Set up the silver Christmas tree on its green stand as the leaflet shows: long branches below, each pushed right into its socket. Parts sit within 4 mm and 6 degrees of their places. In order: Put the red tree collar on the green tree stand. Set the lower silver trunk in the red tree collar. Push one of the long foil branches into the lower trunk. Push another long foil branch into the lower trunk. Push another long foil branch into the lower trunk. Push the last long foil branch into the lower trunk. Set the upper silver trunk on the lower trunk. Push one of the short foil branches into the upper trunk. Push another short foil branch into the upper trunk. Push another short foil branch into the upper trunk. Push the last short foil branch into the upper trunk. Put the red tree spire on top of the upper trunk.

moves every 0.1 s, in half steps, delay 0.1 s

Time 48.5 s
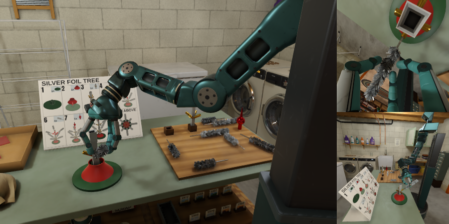C522 R453593408497594466592517536036t500461653i517510648m483510648e530547404

R516458510505496506500t500490499i518511503m482511502
R525464532518486513500t500497500
R535476556529476521500t500502500i505503501m495503501
R543488581542466530500i503502500
R548500599552458532500
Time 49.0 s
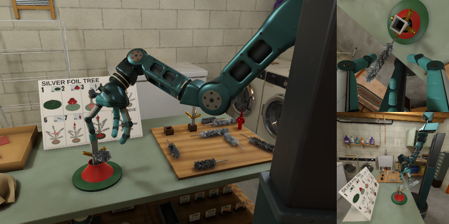C522 R458584415489597477585521548080t500450653i540523653m459524652e534550405

R549508607560454530500
R548510610564454526500
R549510612569456521500
R550510609569458517500
R557514599567458509500
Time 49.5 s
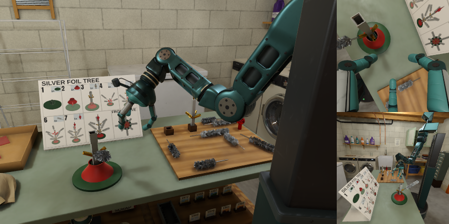C522 R470586445463590521553502585081t500451652i542524652m458524653e547555406

R565520588565456501500
R578532566557452489500
R591542544550450479500
R601550528544448471500
R606554520541446466500
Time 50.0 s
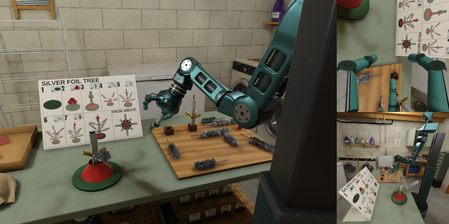C522 R489592467448572547513453587081t500451652i542524652m458524653e559560404

R609554517537446463500
R610554514537448463500
R610550514536452464500
R611542511529456465500
R615526507521466465500
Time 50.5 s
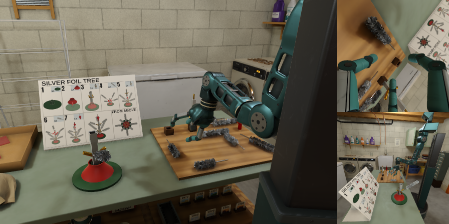C522 R519607472448572546456431558081t500451652i542524652m458524653e569563396

R618512503510478466500
R620500498504486467500
R619492496500492469500
R621488495495494469500
R621488495495494469500
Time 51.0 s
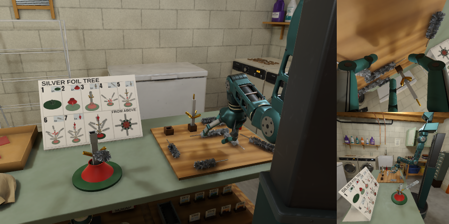C522 R552610472461582542427444540081t500451652i542524652m458524653e574564391

R621488495495494469500
R621490495495494469500
R620490498494494470500
R615492498494494470500
R597502498494494474500
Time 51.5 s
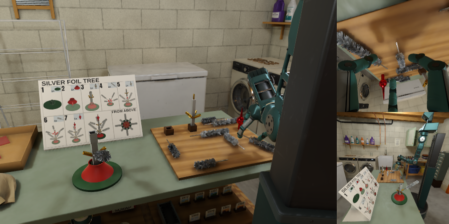C522 R586608470483592536412469537081t500451652i542524652m458524653e577564392

R576512500496496479500
R547516501498498487500
R521514501499498494500
R505508502500500496500
R501502502
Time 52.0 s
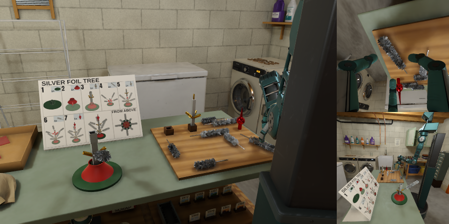C522 R604611469495595531407484534081t500451652i542524652m458524653e579564393

hold
hold
R499522507t500506500i495497500m505497500
R501542515t500511500i490494500m510494500
R500546518502500499500t500512500i490494500m510494500
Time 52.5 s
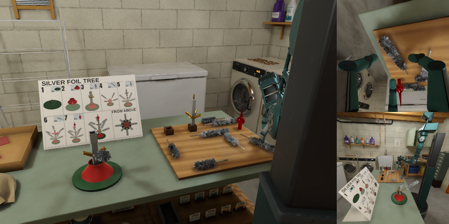C522 R604613470497595532407485534079t500453652i542524652m459524653e578564393

R499542516t500503499i496498499m504498499
R498532510t500511497i486492496m514492496
R498520505t500503500i497498500m502499500
R499508503t500508499i491495498m510494498
R501502502t500497502i503502502m496502502
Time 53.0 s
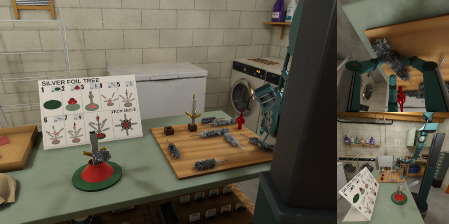C522 R604623474497595532407485534046t500468651i527515651m474515651e579563396

Rt500497501
Ri505503501m494503501
Rt500502500i499499500m502499500
Rt500504500i496498500m504498500
Rt500504500
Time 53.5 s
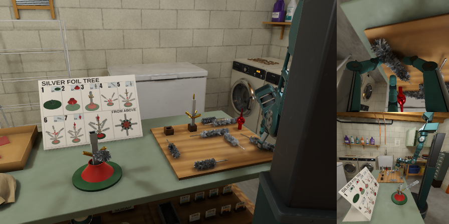C522 R604623474497595532407485534052t500466652i530517652m470517652e579563396

Rt500504500i496498500m504498500
Rt500504500i500500501m504498500
Rt500502500m500500499
Rt500508497i487493495m511494495
Rt500516493i475486487m522487489
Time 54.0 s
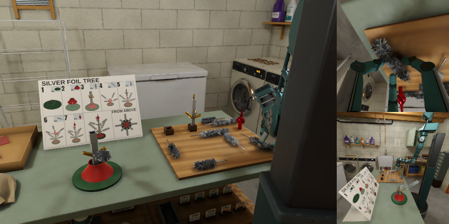C522 R604623474497595532407485534043t500472652i527516653m475515652e579563396

Rt500523489i468481481m529484484
Rt500519491i468481481m526486486
Ri468482482m523488487
Rt500513493m521490488
Rm521490488
R500500500t500513494i467481481m521491488
R500492500m521491488
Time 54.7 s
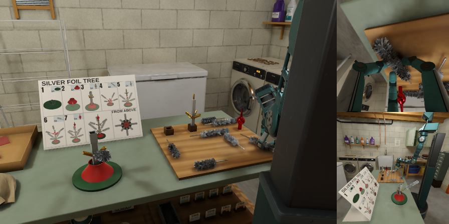C522 R604623474497594533407485534032t500480649i527516652m482510649e579563396

R500482500m522492488
R500470500500500500500m521493489
R500464500m520494490
R501464502t501511494m519495490
R501468502t501511494i466480480m520496490
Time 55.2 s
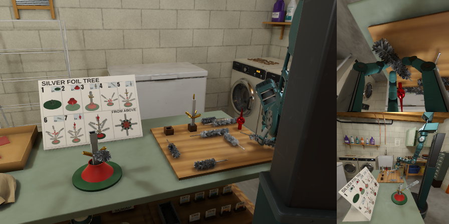C522 R604617474497595532407485534030t500481649i528516653m484509649e579563396

R500482500t501511495m520496490
R500494500t501511495m520497490
Rt501510495m520497491
Rt501510495m520498491
R497500499500498500500t501510495m519498491
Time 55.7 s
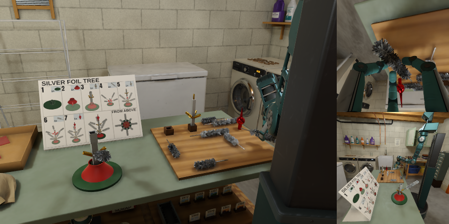C522 R604613474497595532407485534030t500481649i528516653m484509649e579563396

R483496497499494498500t501510495i466480479m519499491
R461490493500488496500t501510495i466480479m519499491
R430482486503478492500t501510495i466480479m519500491
R405476480504468489500t501509496i466480479m519500492
R386472479504462489500t501509496i466480479m519501492
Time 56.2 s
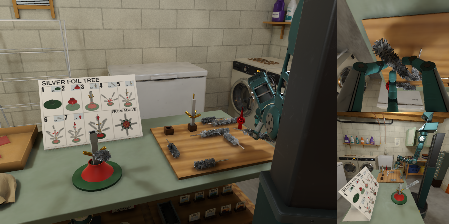C522 R593610472497594533403489522030t500481649i528516653m484509649e577564392

R378470476502460490500t502509496i466479479m519501492
R378470476502458490500t502509496m518502493
R378472476501458493500t502509496m518503493
R377470477498460496500t502509496i466479478m518503493
R377468479497460499500t502509496i466479478m518504493
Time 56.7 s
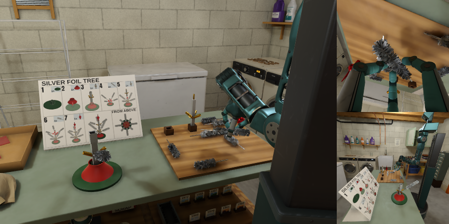C522 R560602464494594533401499484030t500480649i528516653m484509649e574565385

R377470479498460501500t502509496i466479478m518504493
R375470478499460503500t502509496i466479478m518504493
R377470477501460502500t502509496i466479478m518504493
R377468477503460501500t502509496i466479478m518504493
R375468478506460495500t502509496i466479478m518504494
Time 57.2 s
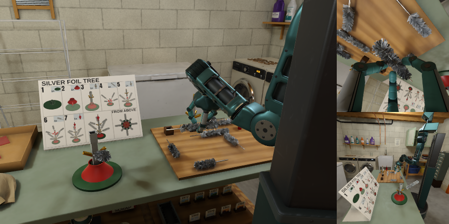C522 R526594458483594529414500450030t500480649i528516652m484509649e567564390

R375468478513460489500t502509496i466479478m518504494
R374470476519458479500t502509496i466479478m518504494
R375470473524458472500t502509496i466479478m518504494
R377472474525460470500t502509496i466479478m518504494
R385476475521464471500t502509496i466478478m518504494
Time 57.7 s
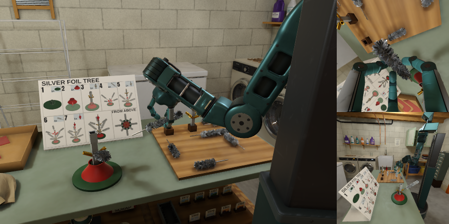C522 R492585451488592538441524423030t500480649i528516652m484509649e549559393

R402488475518472478500t502509496i466478478m518504494
R424498478512480485500t502509496i466478477m518504494
R452506484505488493500t502509496i466478477m518504494
R473508491t502509496i466478477m517504494
R489506496500498500500t502509496i466478477m517504494
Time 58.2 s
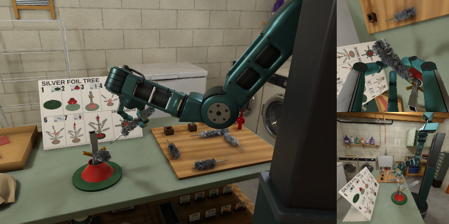C522 R472584445495588547462542417030t500480650i528516652m484509649e532552390

Rt502509496i466478477m517504494
Rt502509496i466478477m517504494
Rt502509496i466478478m517504494
Rt502509496i466478478m517504494
R498502496501502502500t502509496i466478478m517504494
R493506495501504502500t502509496i466478477m517504494
R490506494t502509496i466478478m517504494
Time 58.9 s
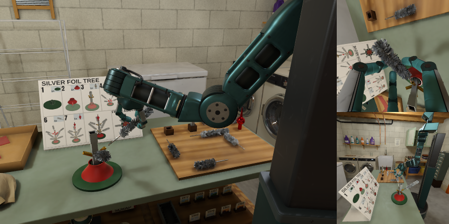C522 R471584445494588547462542418030t500480650i528516652m484509649e531551390

R491506496t502509496i466478478m517504494
R491506496t502509495i466478477m517505494
R490504494t502509495i466478477m517505494
R487500493503500496500t502509496i466478477m517505494
R484498490504500494500t502509496i466478477m517505494
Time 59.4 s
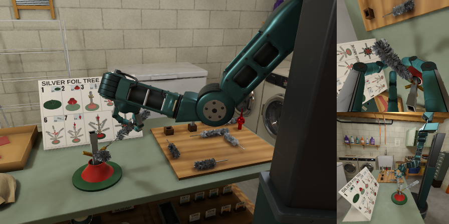C522 R468586443495588548461542418030t500480649i528516652m484509649e529550389

R482502491502500495500t502509496i466478477m517505494
R483508493t502509496i466478478m517505495
R484512490t502509496i466478478m517505495
R482514491t502509496i466478478m517505495
R482514491t502509496i466478478m517505495
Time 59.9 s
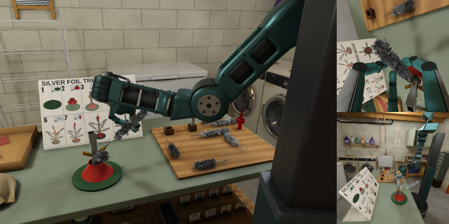C522 R465586442498587550462545419030t500480649i528516652m484509649e524547389

R481512489t502510496i466478478m517505495
R485510492t502510496i466478478m517505495
Rt502510495i466478478m517505494
Rt502510495i466478478m517505494
Rt502510495i466478478m517505494
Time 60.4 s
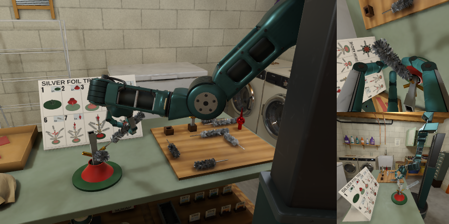C522 R463588441498587550462545419030t500480650i528516652m484509649e523545389

R493506495t502510495i466478478m517505494
R490508494t502510495i466478478m517505494
R487510491t502509495i466478478m517505494
R484510490t502509495i466478478m517505494
R485510492t502510496i466478478m517505495
R485510492t502510496i466478478m516505495
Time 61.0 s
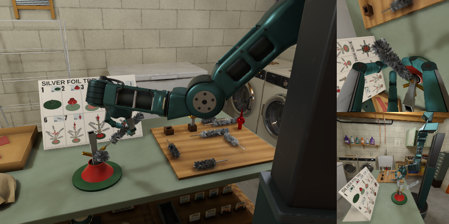C522 R463588441498587550462546420030t500480649i528516652m485509649e522544388

Rt502510496i466477478m516505495
Rt502510495i466477478m516505495
Rt500515492i467481483m519489487
R487510493t500511495i475485489m515491491
R494504496t500503499i491495498m505497498
R501500502500502500500t500498501i499500500m499501501
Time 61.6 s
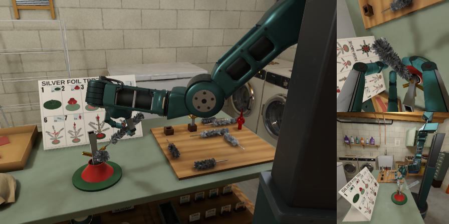C522 R462588441499587550462546419029t500482649i529517652m485508648e521544388

R503500501500502500500t500497501i500500499m498501501
Rt500496500i500500499m497502500
R503500501t500496500i500500499m496502500
R504498503t500491501i503502500m491505501
R504490500t500485502i510506500m485509503
